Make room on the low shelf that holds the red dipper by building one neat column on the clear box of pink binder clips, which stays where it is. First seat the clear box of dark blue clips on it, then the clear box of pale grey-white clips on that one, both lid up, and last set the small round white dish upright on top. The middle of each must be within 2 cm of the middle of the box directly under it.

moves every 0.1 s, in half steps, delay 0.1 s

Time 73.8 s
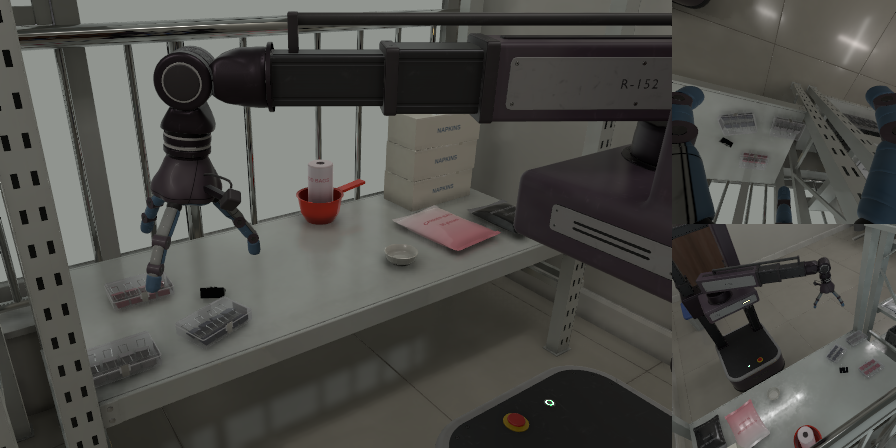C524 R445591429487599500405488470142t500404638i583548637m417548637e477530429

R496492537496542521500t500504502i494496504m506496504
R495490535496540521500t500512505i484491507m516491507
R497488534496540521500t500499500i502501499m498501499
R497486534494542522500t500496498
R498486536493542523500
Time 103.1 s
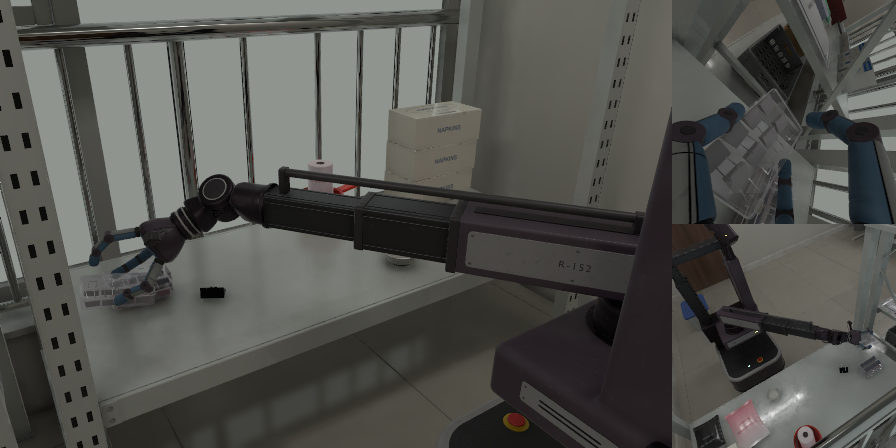C524 R394627481419549467445456571080t500443647i532518645m456527647e467597492

R486504625501482497500
R489510614503482493500
R491518598506486490500
R493526570508490486500
R492528542510494485500
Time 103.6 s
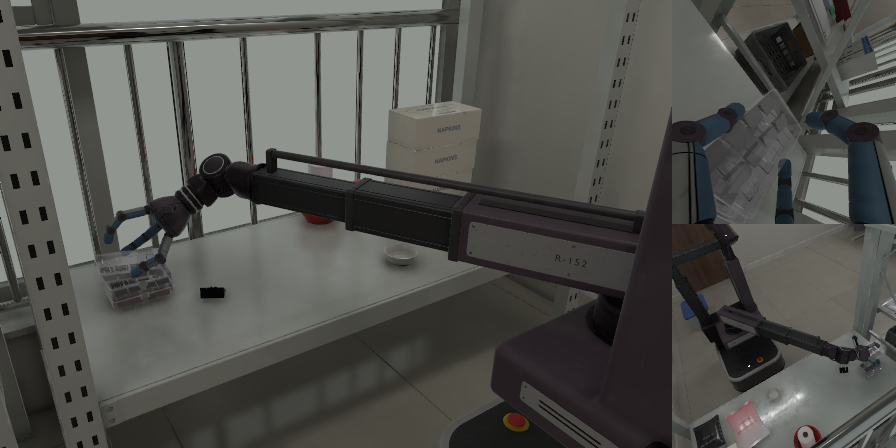C524 R391629506425551458435457563080t500443647i532518645m456527647e459597520

R495526519508498486500
R497520507507498489500
hold
R500506500502500496500
hold
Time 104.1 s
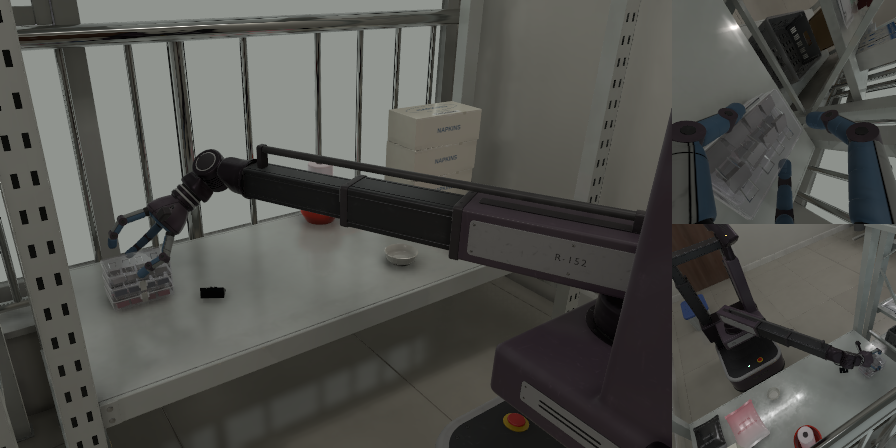C524 R391634511431559458430460559080t500444647i532518645m456527647e455597525

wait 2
Rt500506500m506492499
Rt500502500m502497500
Rt500499500i501500500m499500500
R498500501t500498500i501501500m498500500
Rt500498500i502501500m497500500
Rt500498500i503502500m497500500
Rt500495500i507504500m495502500
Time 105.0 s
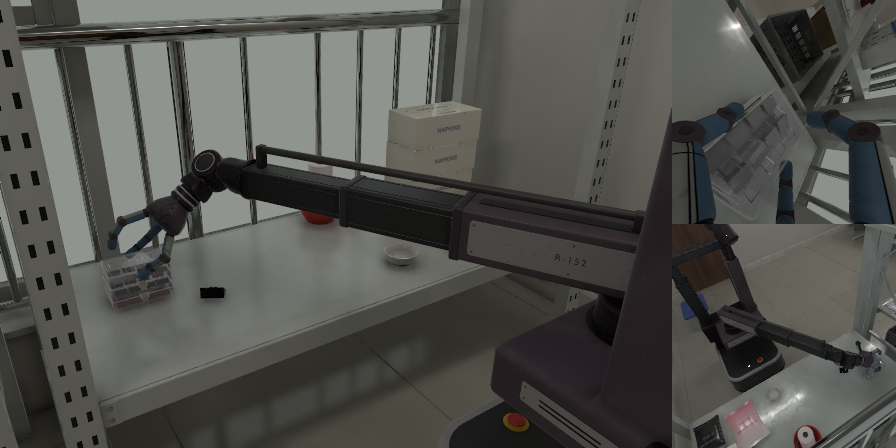C524 R390634511431560459430460559084t500442647i533519645m455529647e454597524

Rt500489500i517510501m490504500
Rt500491500i520512501
Rt500496500i516509501m494501500
Rt500502500i509505500
Rt500503500
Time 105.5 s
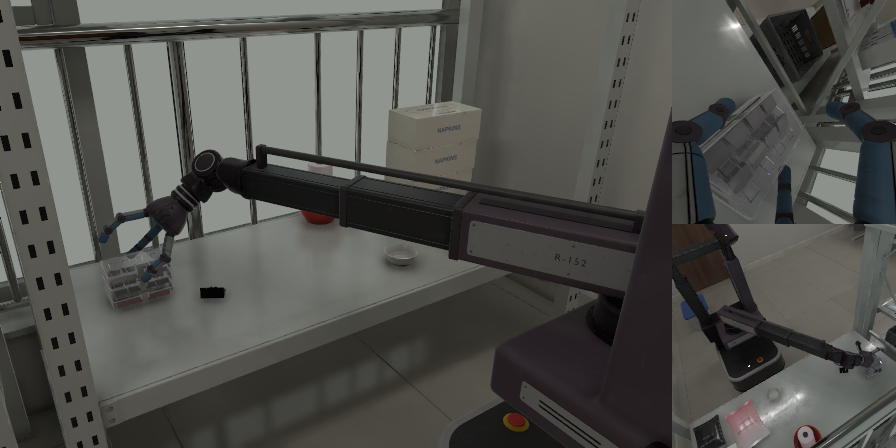C524 R390634511431560459430460559113t500432647i553531647m445532647e454597524

Rt500503500
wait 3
R514480508494500510500t500494500i505503500m495503500
R528460516489500521500
R548446530485502525500
R561446540485504525500
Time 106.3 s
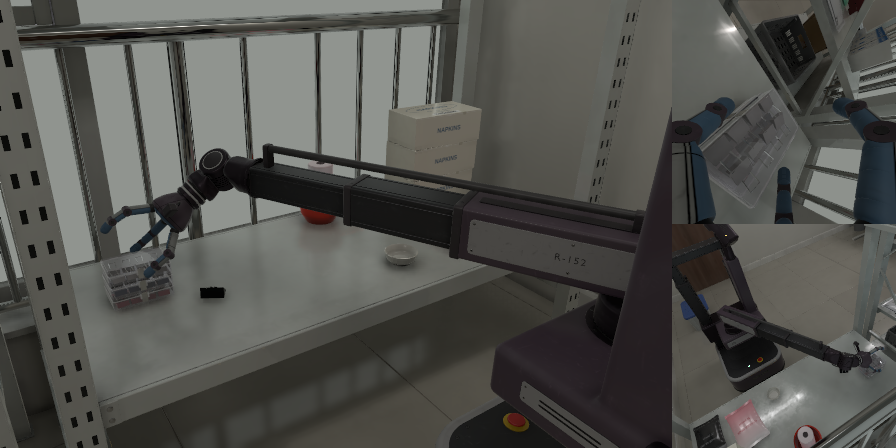C524 R393630513427554457433458561122t500431647i559534647m440534647e458597526

R581462554490508518500
R596480564496512509500
R608496571498514501500
R612504571501516497500
R615508569502516496500
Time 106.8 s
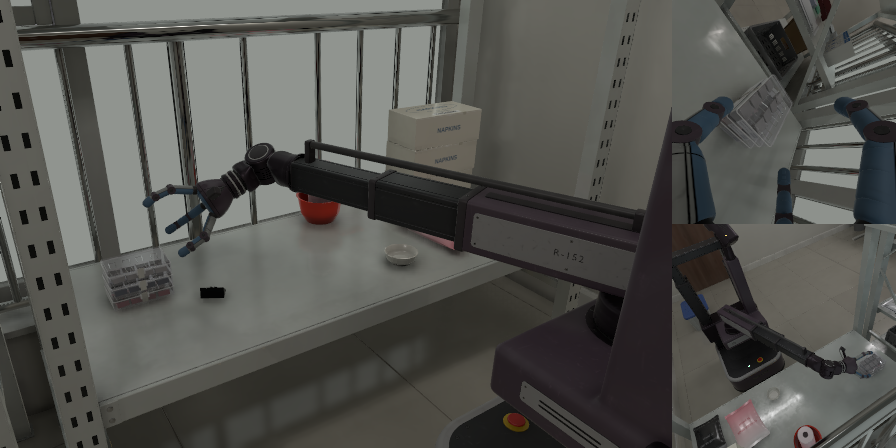C524 R412624525420544460442455568123t500430647i560535647m440535647e479597534

R617508563502518496500
R619510562501518495500
R619510559501518495500
R622510555503518493500
R623510550501518495500
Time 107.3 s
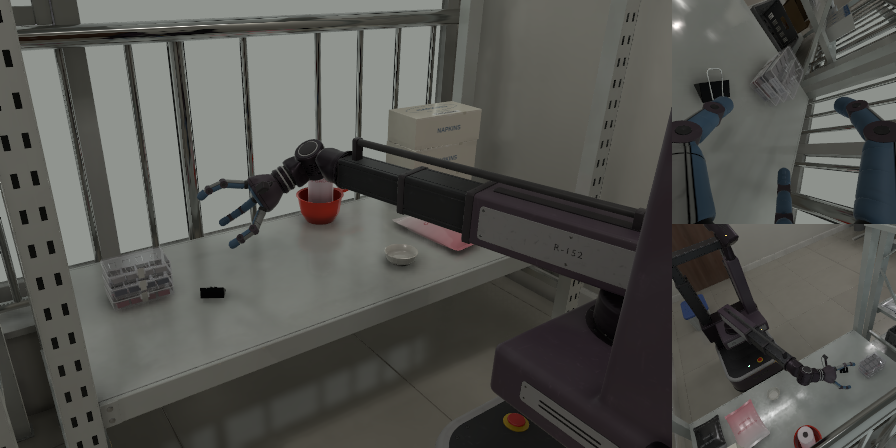C524 R437626539417547471449456574123t500430647i560535647m440535647e504597539

R624510545501518495500
R625510542501518495500
R628510538501520495500
R628510535501520495500
R630510530501520495500
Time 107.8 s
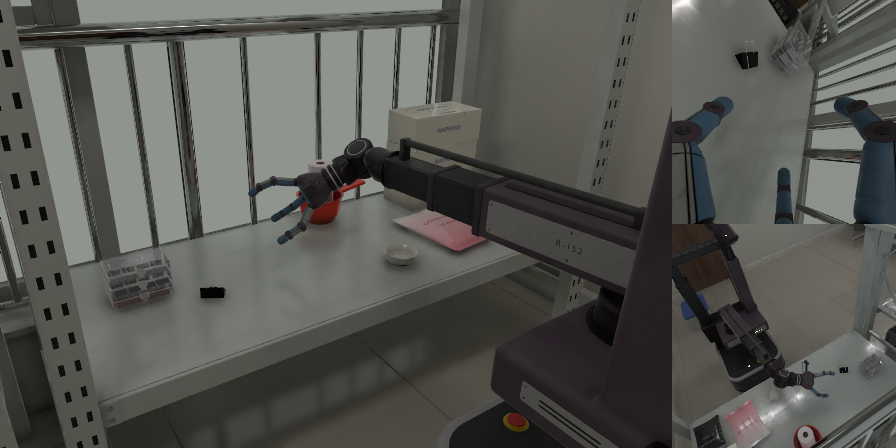C524 R464628548415550483458457580123t500430647i560535647m440535647e529597540

R630510527501520495500
R631510520501520495500
R633510516500520493500
R633510512500520493500
R632510507500520493500
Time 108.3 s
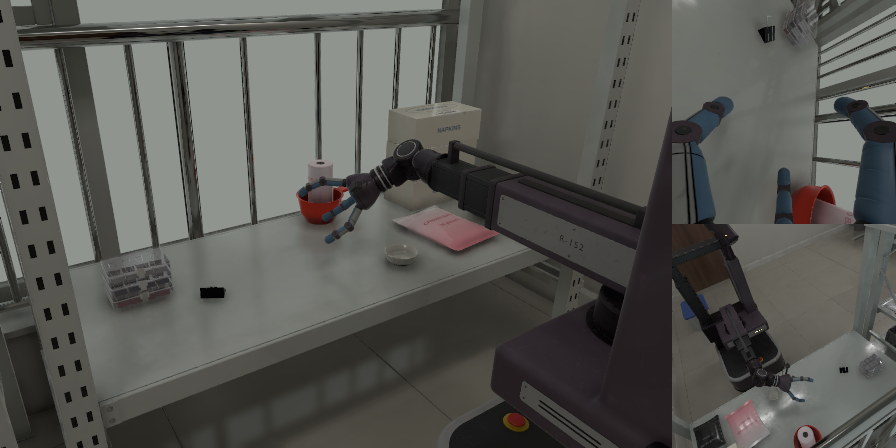C524 R492630554416554496469458585123t500430647i560535647m440535647e554597535

R634510502500520493500
R633510497500520493500
R632512491500522493500
R627514487499522491500
R607522485499520487500
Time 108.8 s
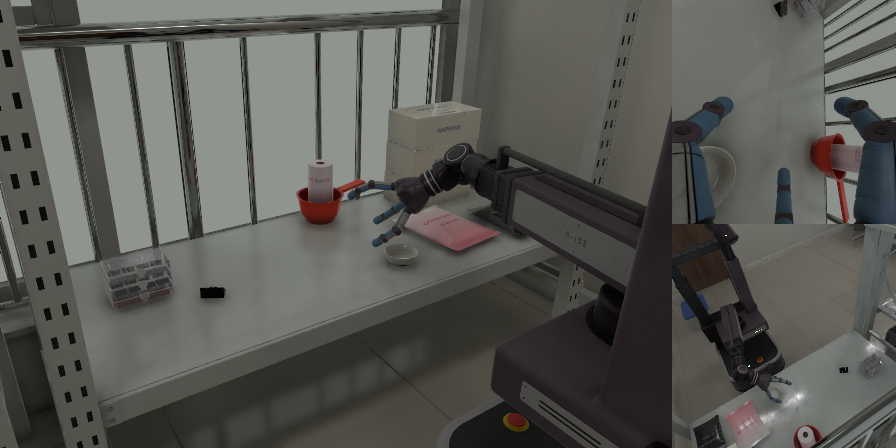C524 R521633554418557509480459589123t500430647i560535647m440535647e577597526

R583530487498516480500
R544534492497512479500
R512530497497506479500
R496520500
hold
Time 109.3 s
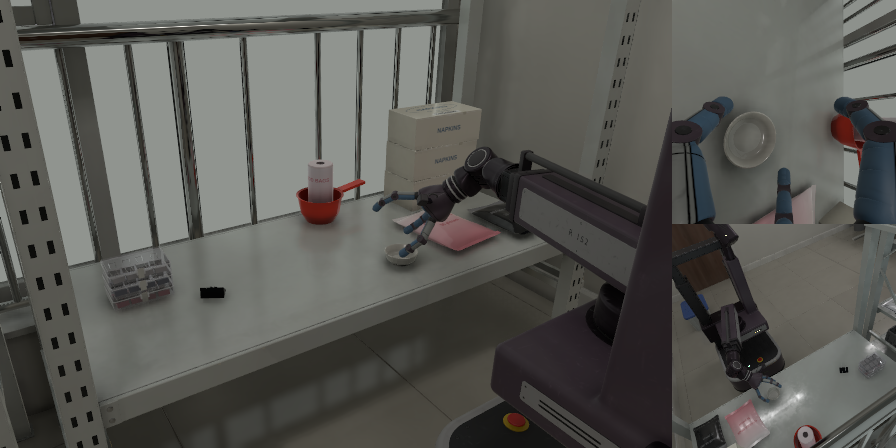C524 R533639552428567515484463591123t500430647i560535647m440535647e587597519

R498504501
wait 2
R500506500e500508500
R500520500e500520500
R500536500e500536500
R500546500e500546500
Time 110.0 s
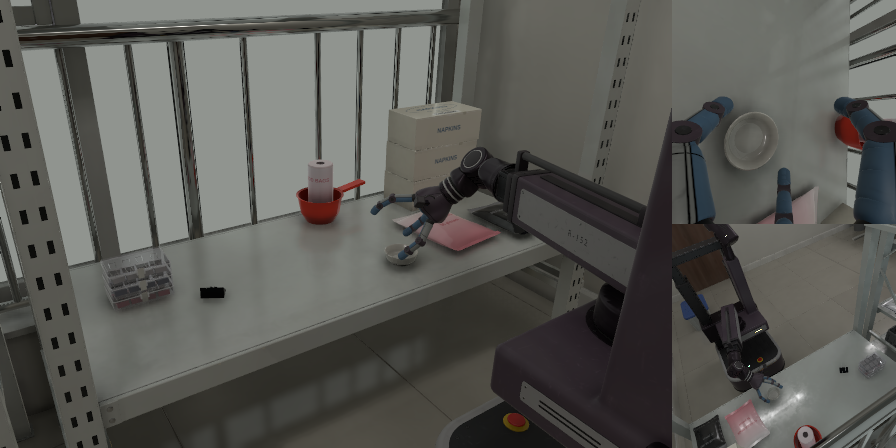C524 R533640552429569515483463591123t500430647i560535647m440535647e585598519

R500544500e500544500
R500530500e500530500
hold
hold
hold
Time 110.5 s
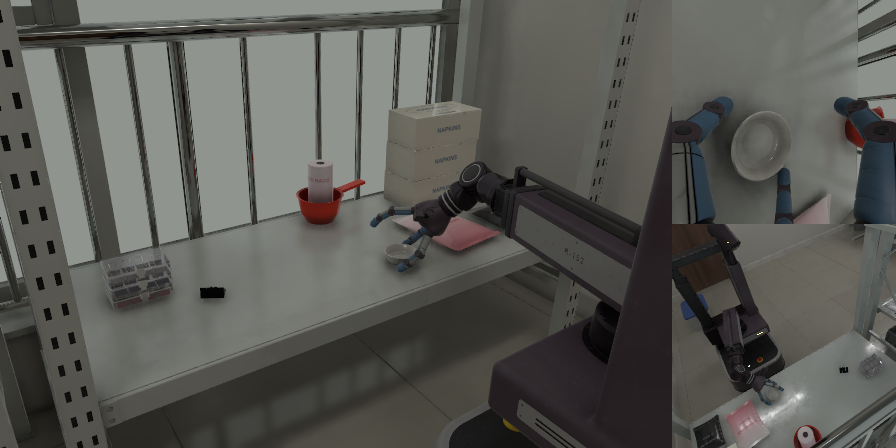C524 R533648552429569515483463591123t500430647i560535647m440535647e585606519

Rt500503500i499499500
Rt500508500i494497500m505497500
Rt500513500i490494500m510494500
Ri490494500m510494500
Ri490494500m510494500
Rt500503500i489494500m510494500
Rt500504500i489494500m510494500
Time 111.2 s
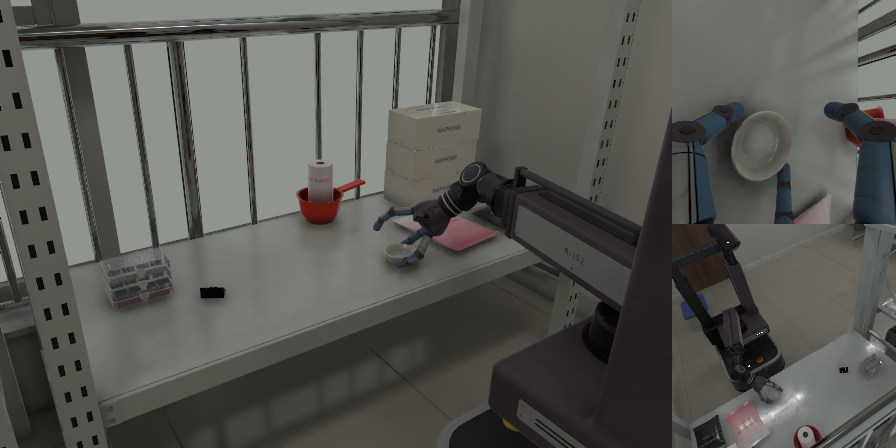C524 R533648552429569515483463591098t500443647i549528647m450529647e585606519

Rt500506500i490494500m510494500
Rt500508500i491495500m510494500
Rt500496500i496497500m499501500
Rt500498500i499500500m500499500
Rt500503500i497498499m504496499
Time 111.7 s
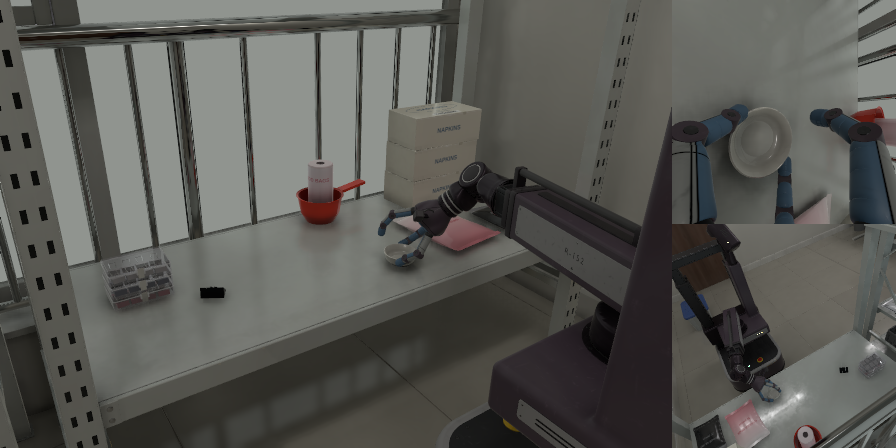C524 R533648552429569515483463591078t500446647i535521647m460524647e585606519

Rt500509499i492496498m510493498
hold
Rt500509500i493496499m510493499
Rt500508500m509491499
Rm508490499
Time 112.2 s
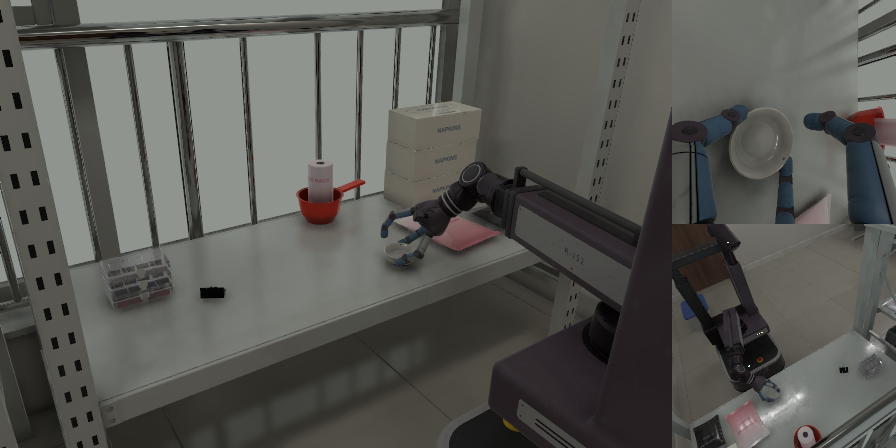C524 R533648552429569515483463591071t500447646i528517645m463525646e585606519

Rm507489498
hold
R501498502
R501488502e500488500
R500472500e500472500
R500452500m506488498e502456499
R500438500e503446498
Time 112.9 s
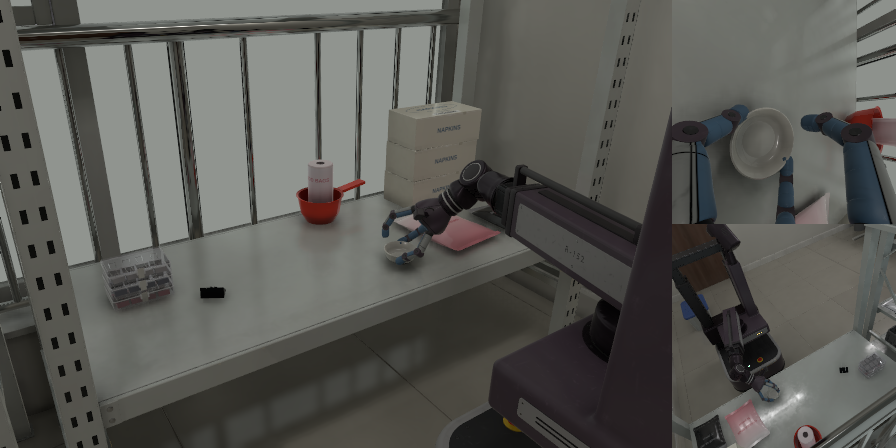C524 R533646552429569515483463591069t500447647i526515645m463525647e585604519

R500430500e505444497
R500432500e503444498
R500436500e502444499
R500442500e498444501
R500454500e496448500
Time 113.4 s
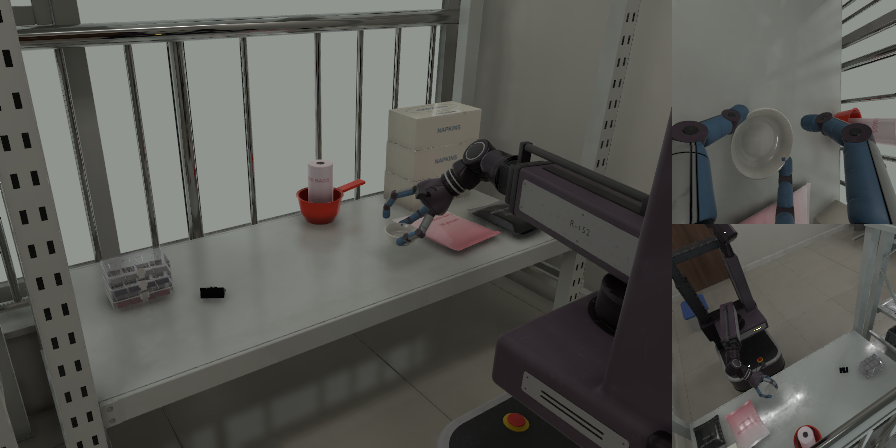C524 R533633552428567515484462591069t500447647i526515645m462525647e586592519

R500472500e496466500
R500488500
hold
hold
R500488500500502507500
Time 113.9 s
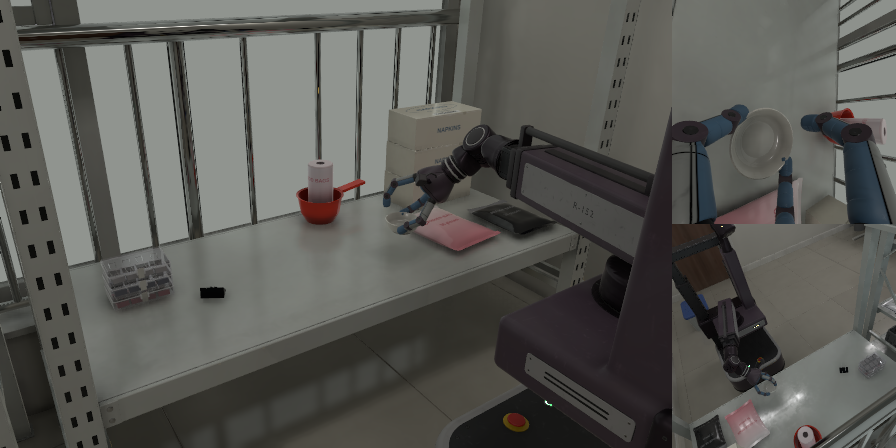C524 R533627552429569515483463591069t500447647i526515645m462525647e585585519

R496476500502502515500
R475466505503502521500
R445462509504500523500
R412472513503500517500
R389484513
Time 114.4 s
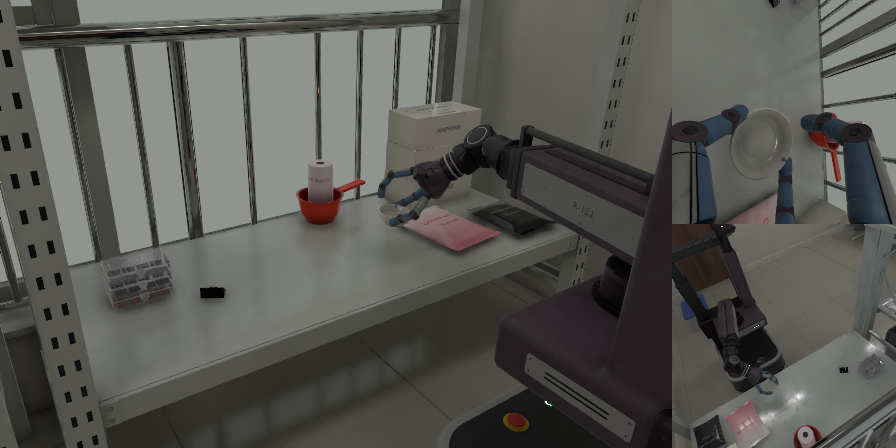C524 R527622553421560516489460591069t500447647i526515645m462525647e585585519

R374494512
R370498508
R368498502
R368498497
R368498493
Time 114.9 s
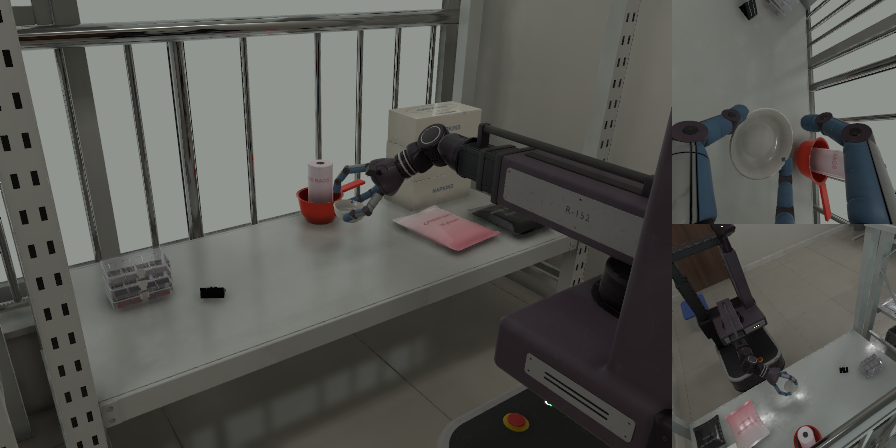C524 R501621555420558517490459591069t500447647i526515645m462525647e565585523

R369498487m506488498
R370498482
R370498477
R371498475
R371498472
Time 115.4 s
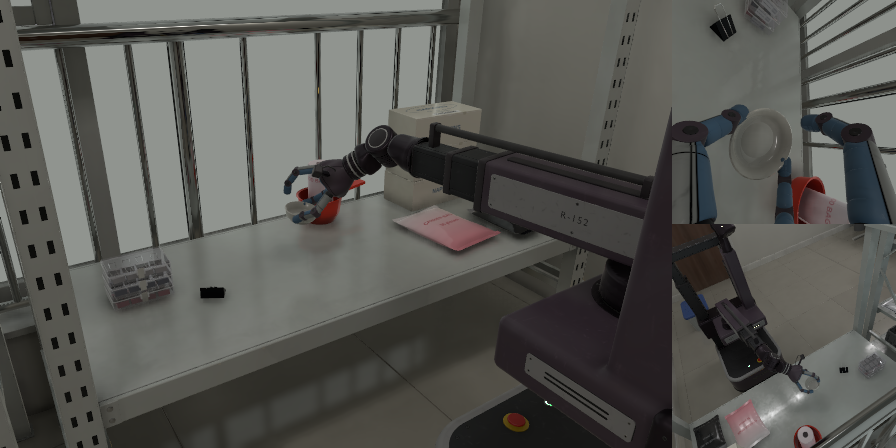C524 R473621552420558517490459591070t500447647i526515645m461524647e541585523

R373500466
R374500461
R377498457
R377498454
R377498450
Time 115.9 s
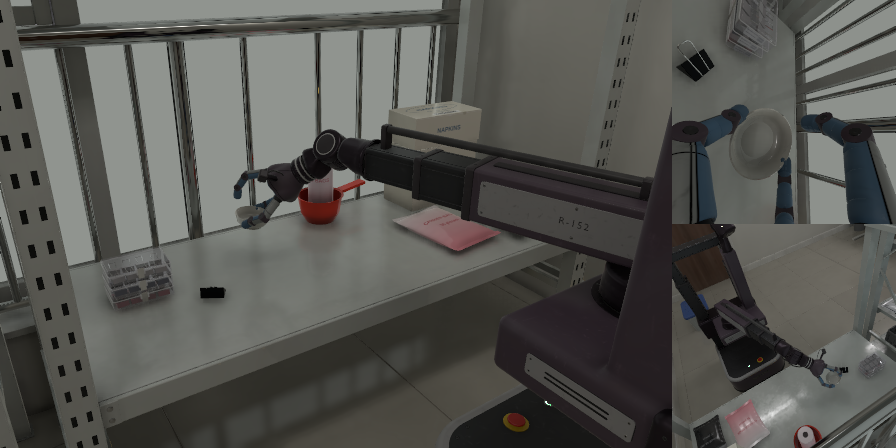C524 R445621544420558517490459591070t500447647i526515645m460524647e516585519

R378500447
R382500442
R382498440
R385498436
R386498433
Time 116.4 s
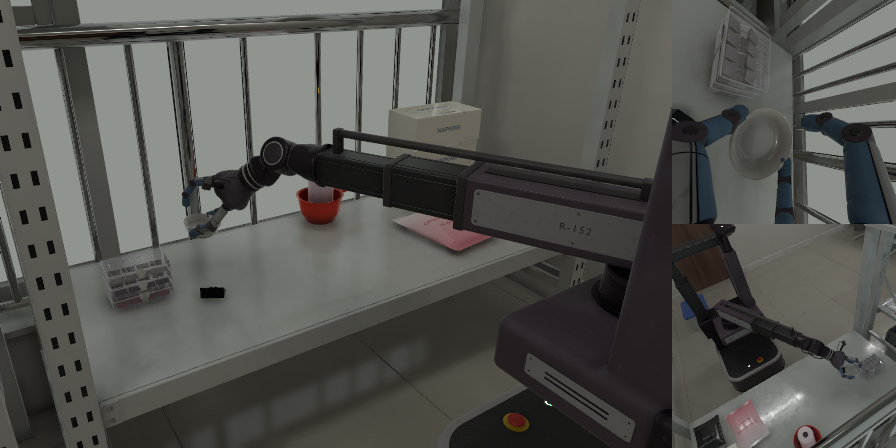C524 R420621533420558517490459591070t500447647i526515645m460524647e492585510

R389500431
R392502429499500498500
R402510433499500494500
R414518442497500488500
R439526460497500483500
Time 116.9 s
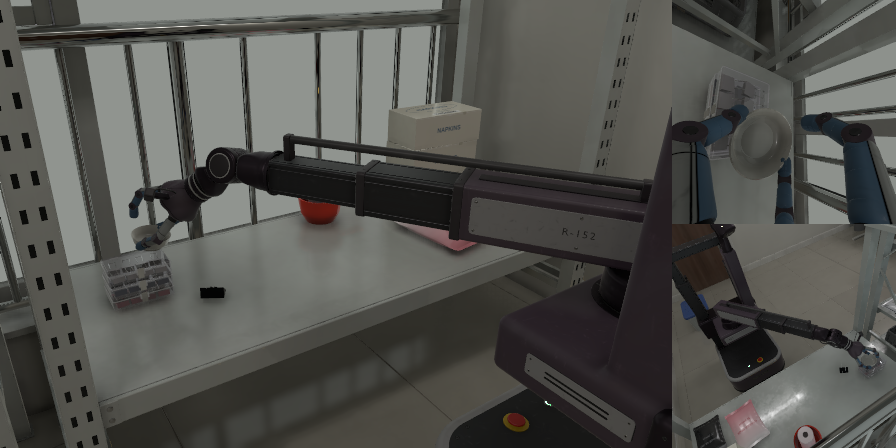C524 R397622518421559517489460591070t500447647i526515645m460524647e470585499

R463528478496500481500
R482526490495500484500
R493520497497500488500
R497512499498500492500
hold
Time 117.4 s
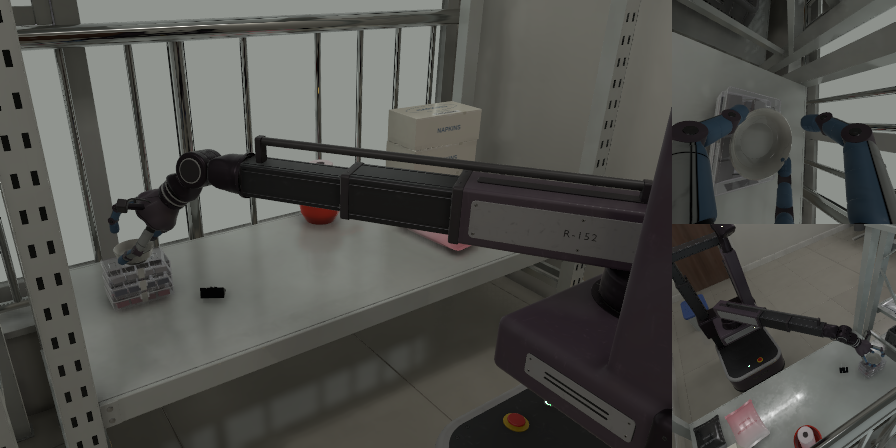C524 R390627514428568515485463592070t500448647i526515645m461524647e458585496

R500502500
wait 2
Rt500504500m504494500
Rt500499500m500500501
Ri501501500m499500500
Rt500498500i502501500m498500500
Rt500498500i503502500m498501499
Rt500497500i503502500m497501500
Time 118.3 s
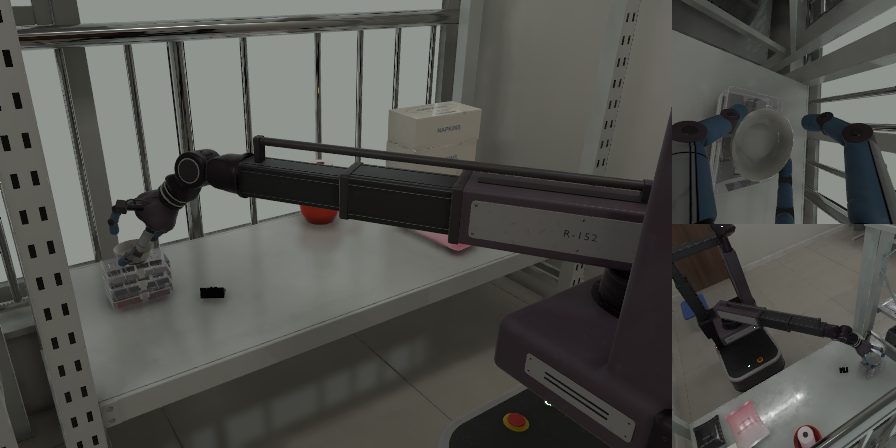C524 R390628514429569515485464592072t500446647i527516645m460525647e457585496

Rt500492500i512507501m492503500
Rt500487500i522512502m488505500
Rt500483500i527515502m485507500
Rt500486500i523513501m487507500
Rt500494500
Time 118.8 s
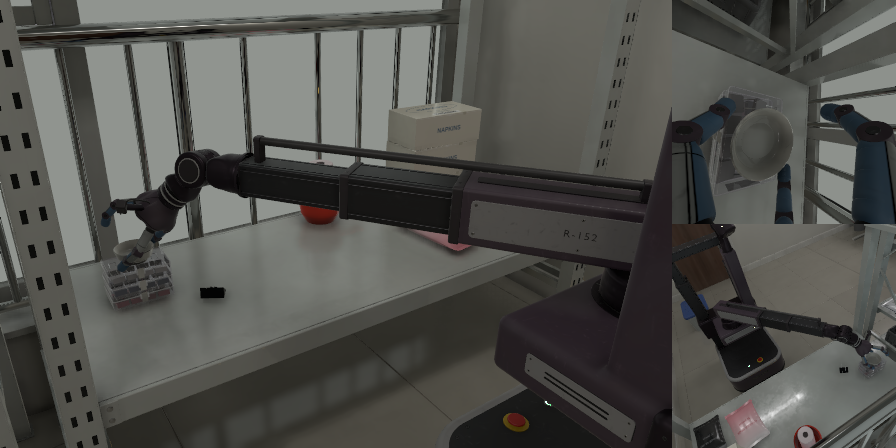C524 R390628514429569515485464592112t500429647i551530648m446531647e457585496

R500500500t500501500
Ri502501499
Rt500504500
R506494499502500503500
R520484495503500510500
R539470491504500519500
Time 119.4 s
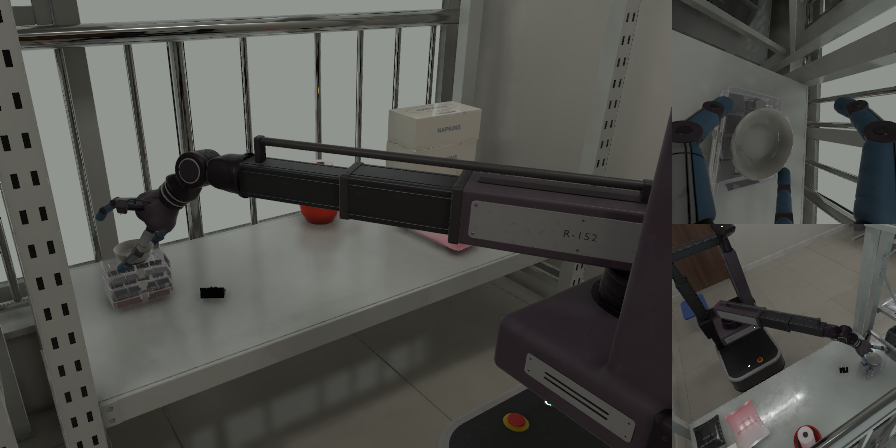C524 R390627514428568515485463592123t500430647i560535647m440535647e457585496

R558456488505498527500
R578452486505498527500
R599458483505500525500
R613470479505500516500
R623480476503500510500
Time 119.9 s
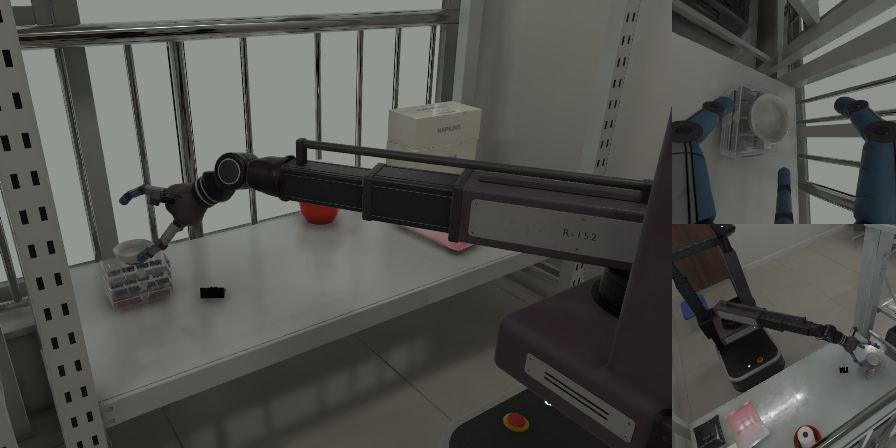C524 R405619511418554517491458590123t500430647i560535647m440535647e476585492

R618488476501500506500
R609492477500500504500
R591494481
R572494485501500502500
R549496489501500502500
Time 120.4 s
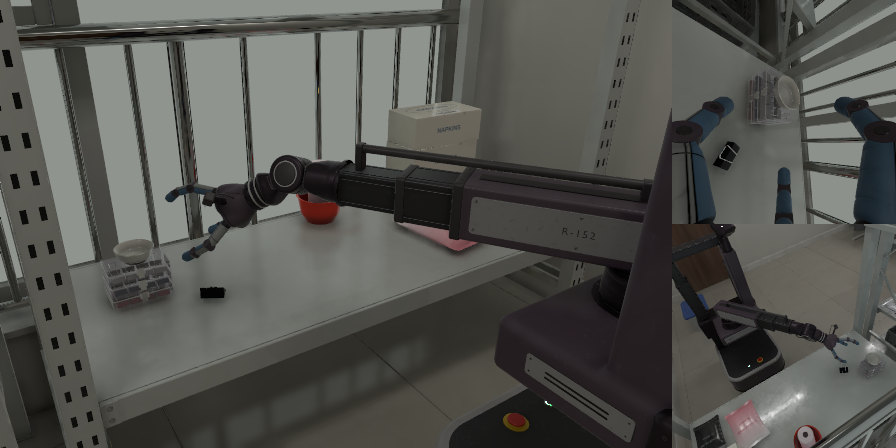C524 R428616506415550518493457590123t500430647i560535647m440535647e501585485

hold
R511498498
hold
hold
R500500500
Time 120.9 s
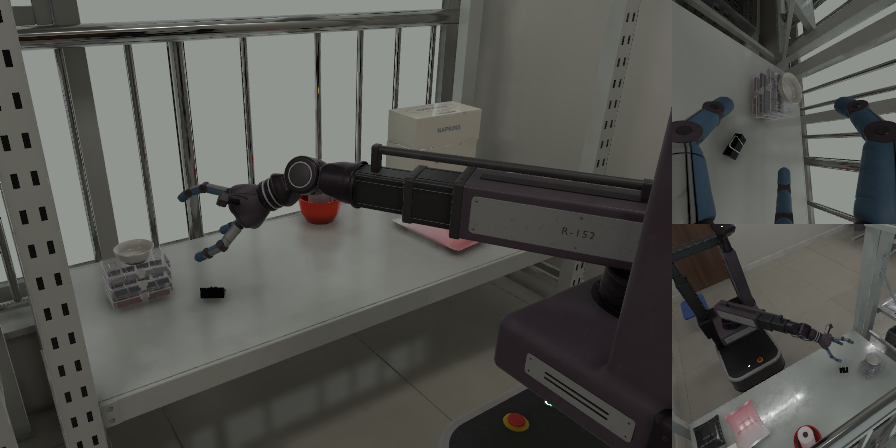C524 R433616505415549518493456590123t500430647i560535647m440535647e508585484

hold
hold
hold
hold
hold
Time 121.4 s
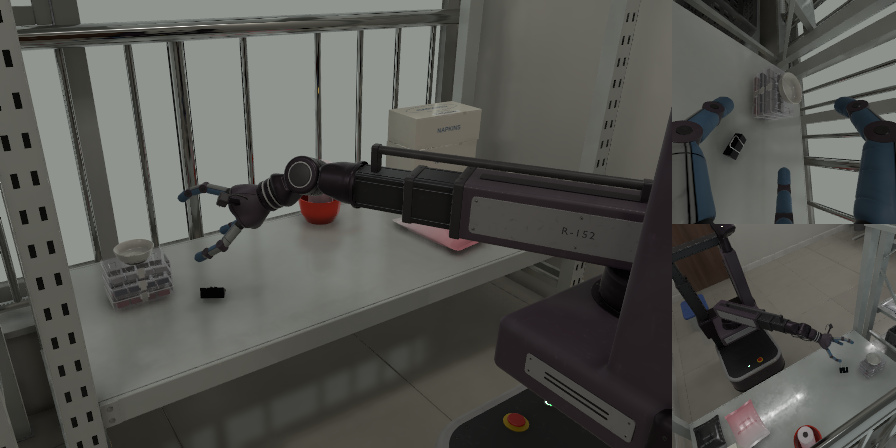C524 R433616505415550518493456590123t500430647i560535647m440535647e508585484

hold
hold
hold
hold
hold
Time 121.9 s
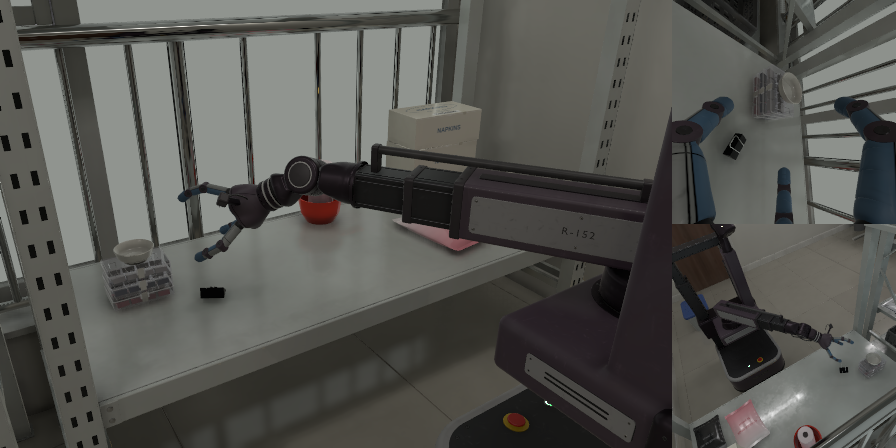C524 R433616505415550518493456590123t500430647i560535647m440535647e508585484

done
